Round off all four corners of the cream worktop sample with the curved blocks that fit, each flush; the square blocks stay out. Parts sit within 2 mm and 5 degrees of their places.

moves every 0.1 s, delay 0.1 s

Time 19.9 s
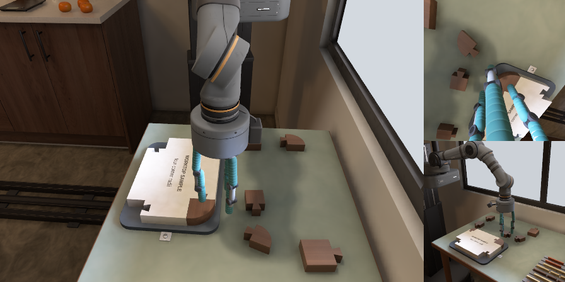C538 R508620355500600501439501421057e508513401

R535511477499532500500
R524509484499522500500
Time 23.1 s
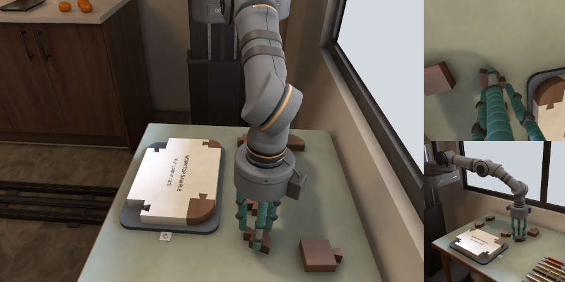C538 R521633346500600500411500454045e517535400

R500495500
R500489500500501500500
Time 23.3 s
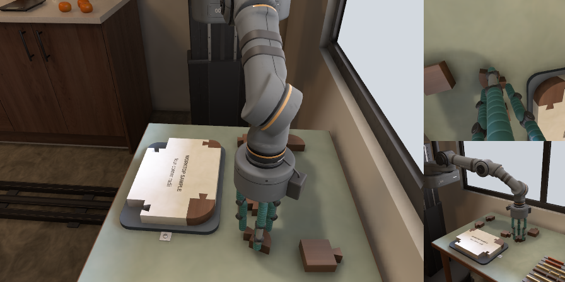C538 R521633346500600500411500454045e517534400

R498477500500502500500
R496467502500505500500
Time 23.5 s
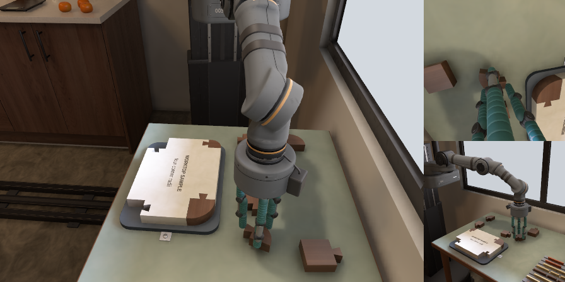C538 R521628346500600500411500455045e517529399

R487466504500517500500
R477473507501529500500
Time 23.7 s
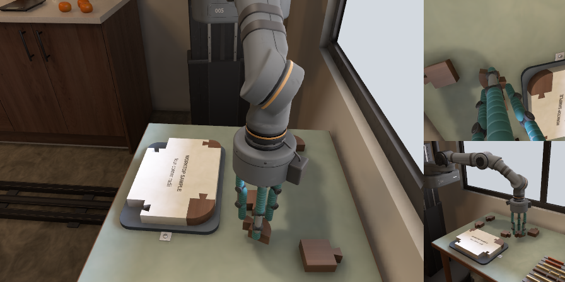C538 R519621347500600499406499465045e515520399

R469485509501538500500
R464495509501544500500
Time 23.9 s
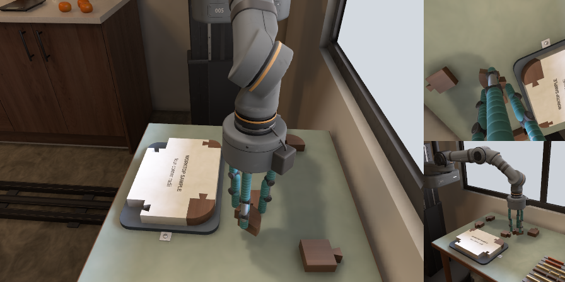C538 R514617348500600499401500484045e513517400

R463499509500547500500
R463500510500547500500
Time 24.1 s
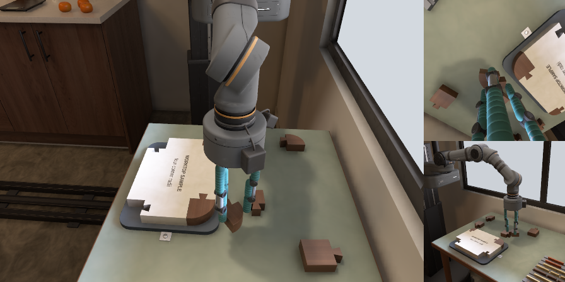C538 R505617350500600500404500526045e506512400

R463500510500547500500
R463500509500547500500
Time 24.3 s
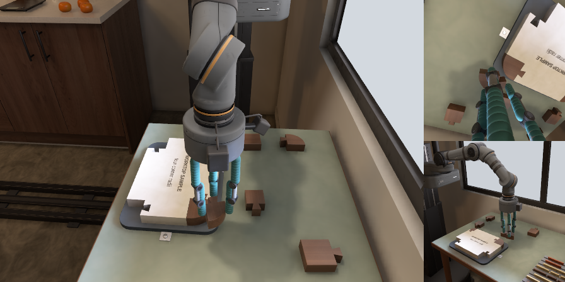C538 R497617352500600500419500558045e501510401

R463500509500547500500
R463499510500547500500
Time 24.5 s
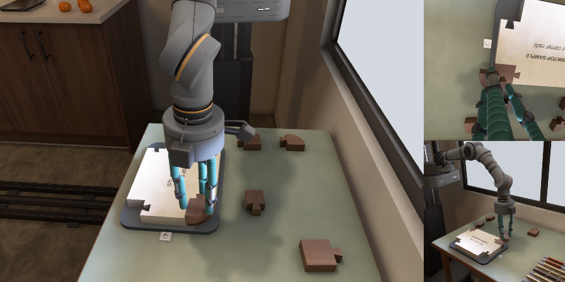C538 R488617354500600500444500583045e496509402

R463499510500547501500
R463500510501548501500
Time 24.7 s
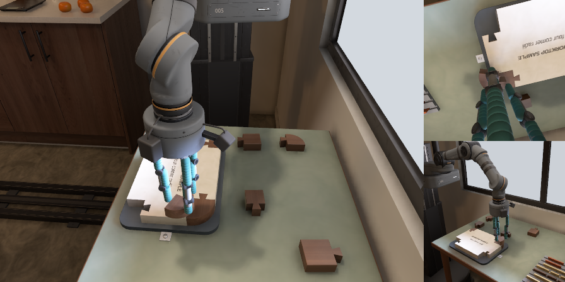C538 R480617356500600500476500597045e492508403

R463502509501547500500
R463504509500546500500
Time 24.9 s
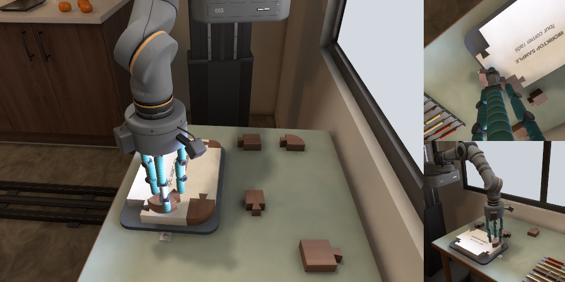C538 R474617358500600500503500600045e489509403

R466507509500544501500e478506505
R470509507500539501500
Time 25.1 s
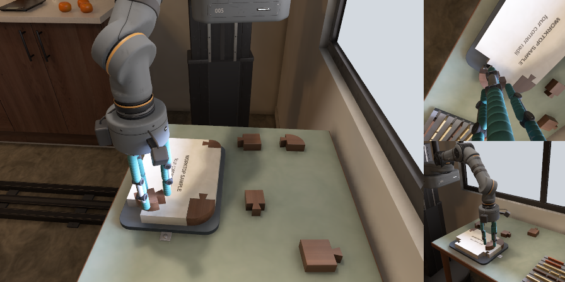C538 R465618360500600500544500590045e482511405

R480508505500526501500
R489505503499514500500
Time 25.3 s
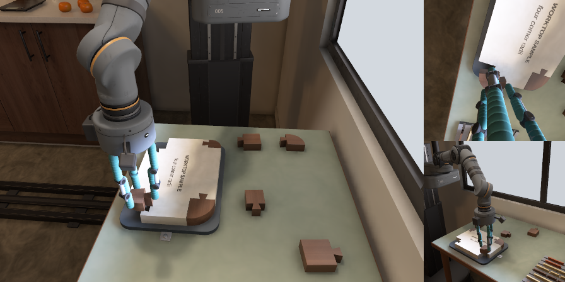C538 R460620362500600500562500578045e478513406

R497501501500505501500
R499500500
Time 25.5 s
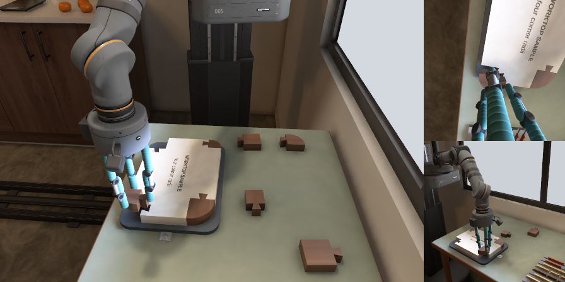C538 R459621362500600500566500575045e478513406

R500500499500500500500
hold
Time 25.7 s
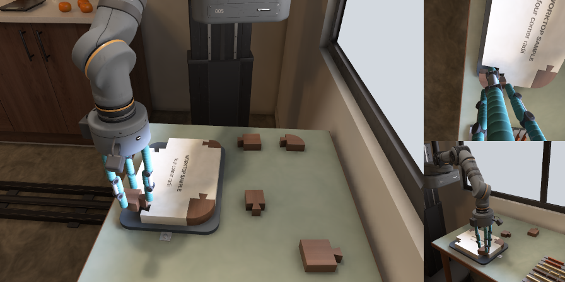C538 R459621362500600500566500575045e478513406

hold
hold
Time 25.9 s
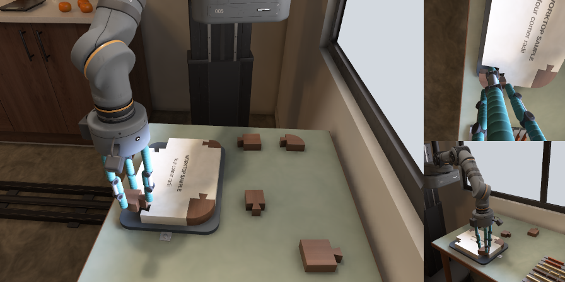C538 R459621362500600500566500575045e478513406

hold
R501500500
R501500501
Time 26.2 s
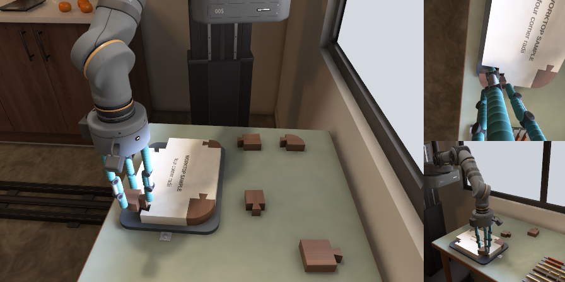C538 R459621362500600500566500575045e478513406

hold
hold
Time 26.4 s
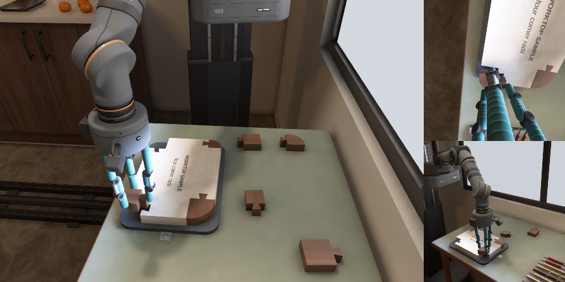C538 R459621362500600500566500575045e478513406

hold
R500503501500501500500
R500506502
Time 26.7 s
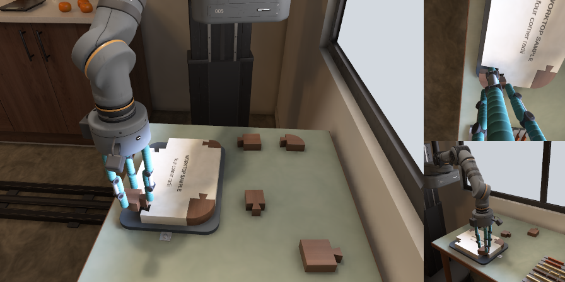C538 R459621362500600500566500575045e478513406

R500506501
R500505500
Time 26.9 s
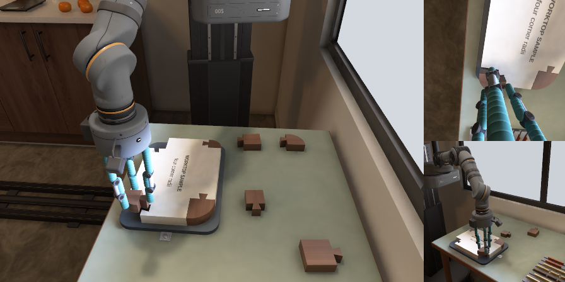C538 R459623362500600500567500575045e478514406

R500505500
R500506500
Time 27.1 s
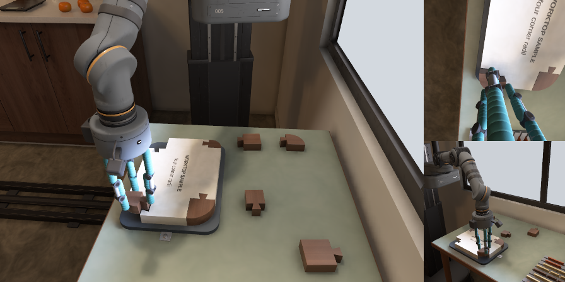C538 R459624362500600500567500575045e478515406

hold
hold
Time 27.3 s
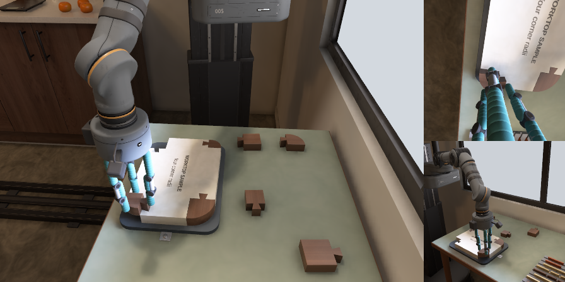C538 R459625362500600500567500575045e478516405

hold
R500504500
R500509500
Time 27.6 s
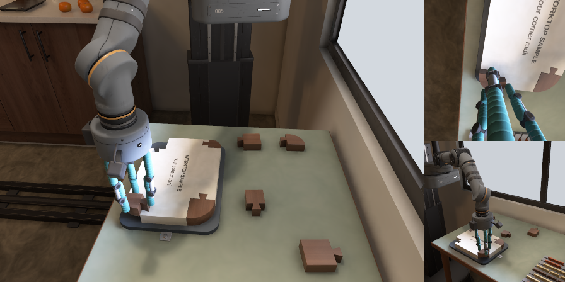C538 R459625362500600500567500575045e478516405

R500510500
R500507500
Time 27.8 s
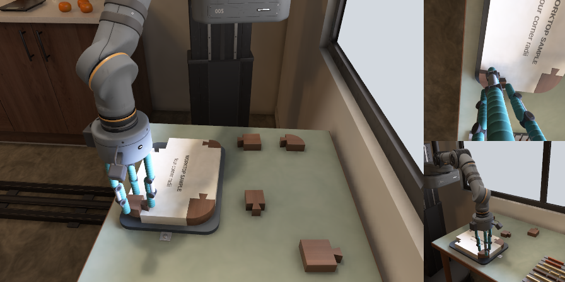C538 R459627362500600500567500575045e478518405

hold
hold
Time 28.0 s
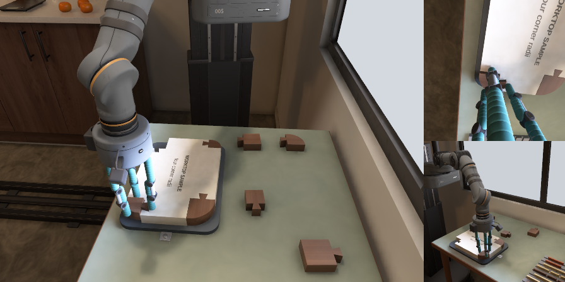C538 R459629362500600500567500575045e478519405

hold
R500500500500500500510
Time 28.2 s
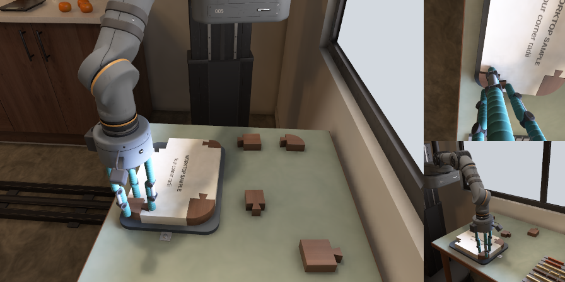C538 R459629362500600500567500575045e478519405

hold
hold
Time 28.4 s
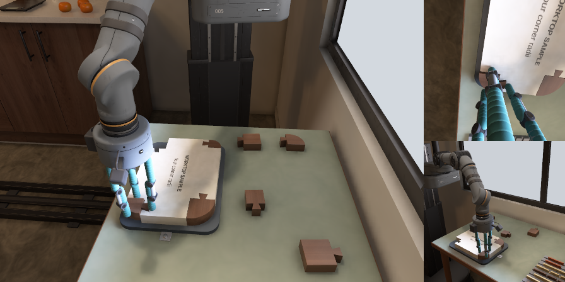C538 R459629362500600500567500575048e478519405

hold
hold
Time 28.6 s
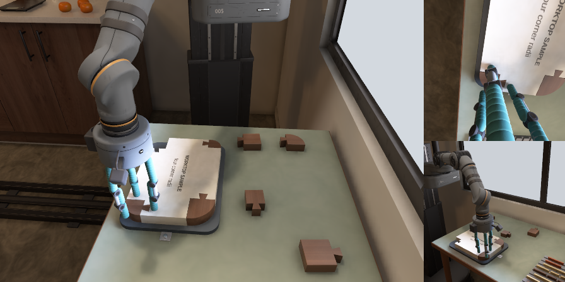C538 R459629362500600500567500575055e478519405

hold
R500496500500501500507
R501490501500500500500
R504482503500499500500
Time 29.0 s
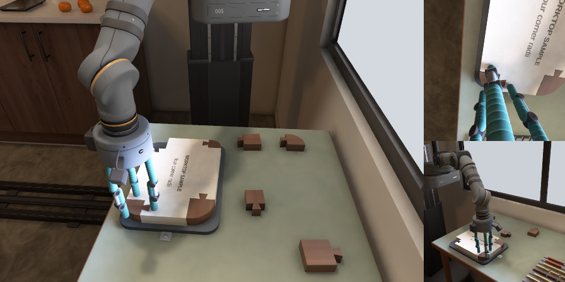C538 R459627362500600500567500574058e478517405

R510477506500497500500
R522482515500493500500
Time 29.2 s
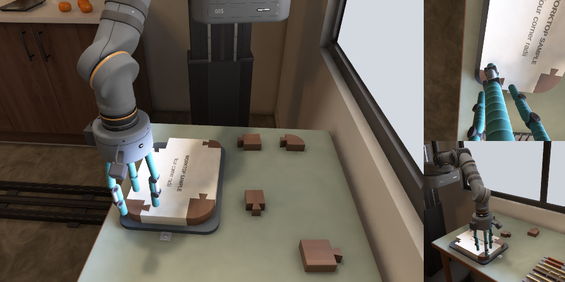C538 R460623363500600500566500575062e479511406

R535491523501489500500
R545497529501486500500
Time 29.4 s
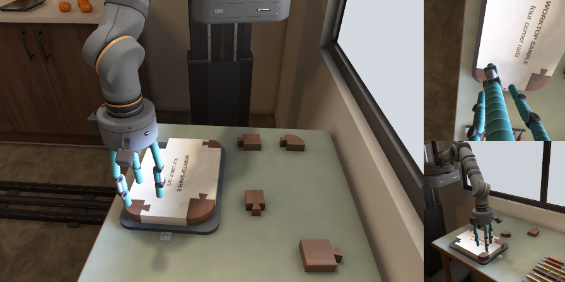C538 R466620367500600499561501579062e484504407

R549499532501485500500
R549500534501485500500
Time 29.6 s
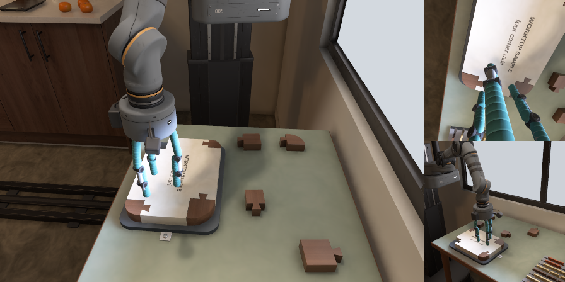C538 R476619373500600499552501585062e491498408

R549500534501485500500
R549500534501484500500
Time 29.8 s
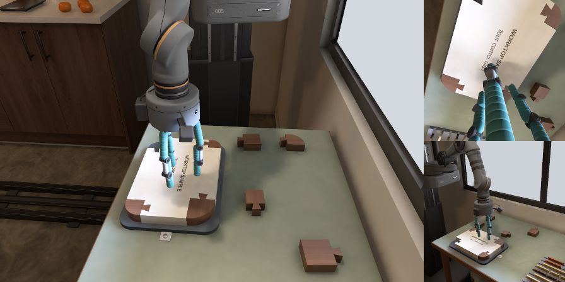C538 R486619381499600499542501591062e498494409

R550500534501484500500
R550500533501485499500
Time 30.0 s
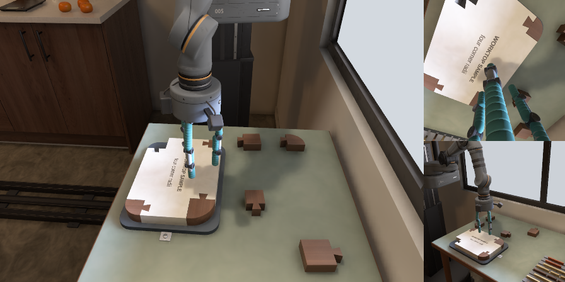C538 R497619388499600499531501595062e505491410

R550500533502484499500
R549500533502484500500
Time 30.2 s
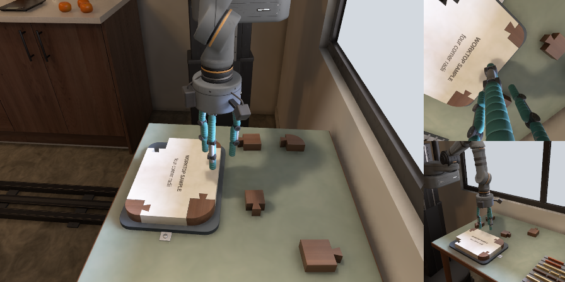C538 R508619395500600499520501598062e513489411

R550500533501484500500
R549500533500485500500
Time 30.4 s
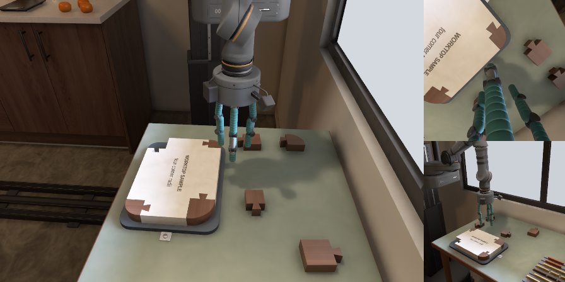C538 R518619402500600500507500600062e522487413

R549501534501485500500
R549503533501485500500
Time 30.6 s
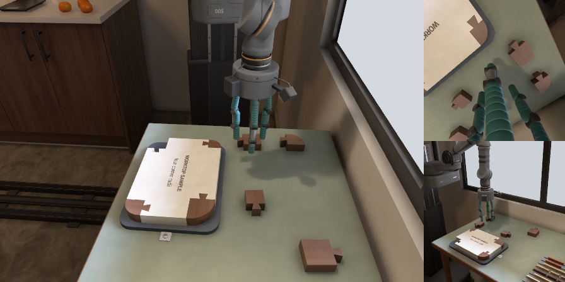C538 R529619409500600499496501600062e532487414

R549505533501484500500
R545509530500486500500
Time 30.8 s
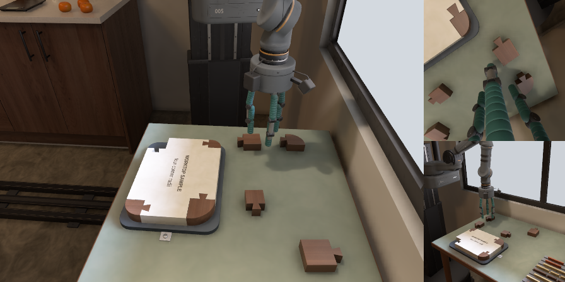C538 R540620417499600499484500599062e544488417

R540511527500487499500
R527509519501491499500
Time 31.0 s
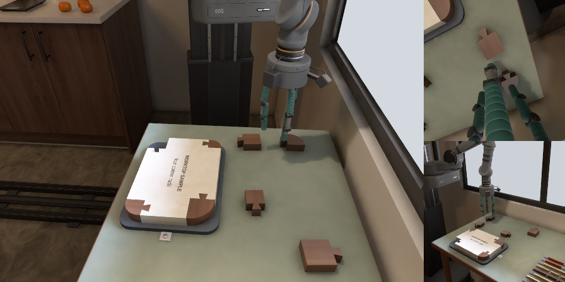C538 R549623423499600499474501597062e554491419

R514506510501495499500
R505503503
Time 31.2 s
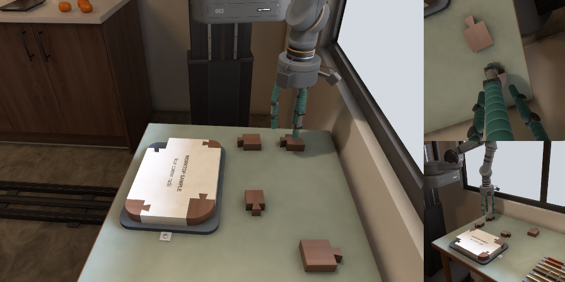C538 R554624427499600500468500595062e558492420

hold
hold
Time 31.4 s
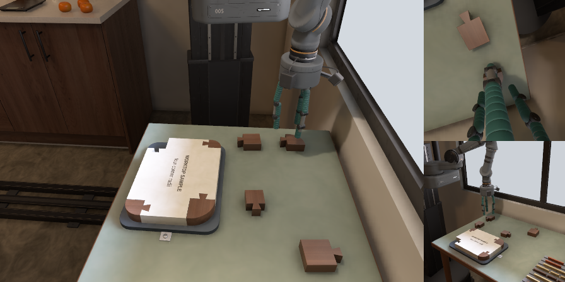C538 R555625427500600500467500595062e559493420

hold
R501508499
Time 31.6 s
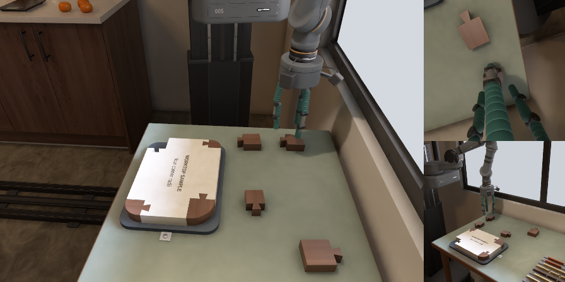C538 R555625427500600500468500595062e558493420

R502517498500499500500
R501519498
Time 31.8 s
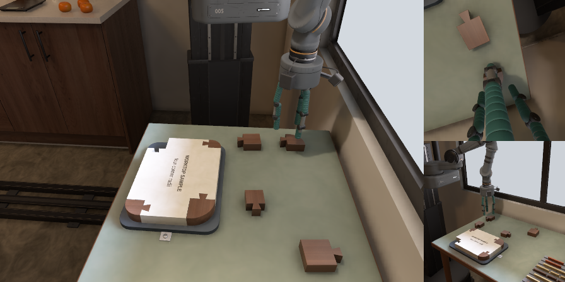C538 R555627427500600500467500595062e559496418

R501515499500499500500e500516497
R500511500
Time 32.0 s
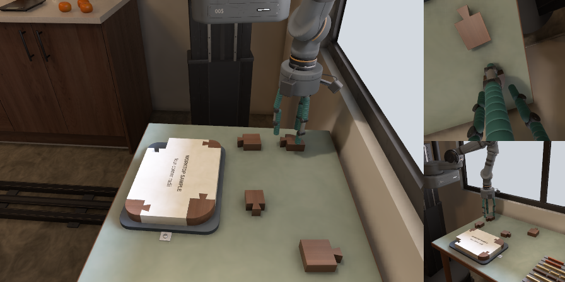C538 R556631426500600500467500594062e559500417

R500508501
hold
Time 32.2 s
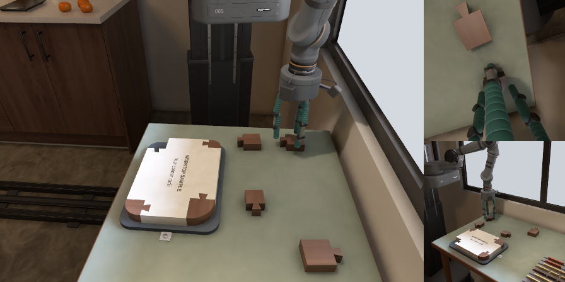C538 R556633427500600500466500594062e559502417

hold
hold
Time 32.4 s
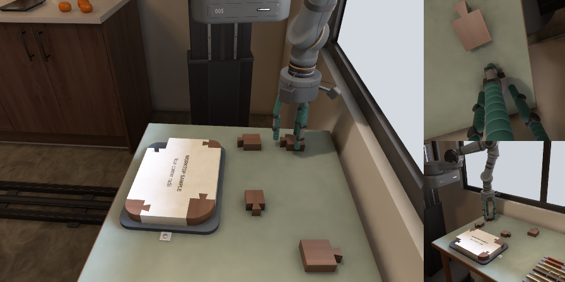C538 R556634426500600500466500594062e559502417

hold
hold
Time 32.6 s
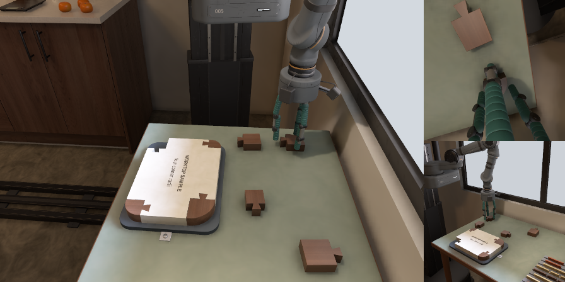C538 R556634427500600500466500594062e559502417

R500500500500500500460
R500500500500500500460
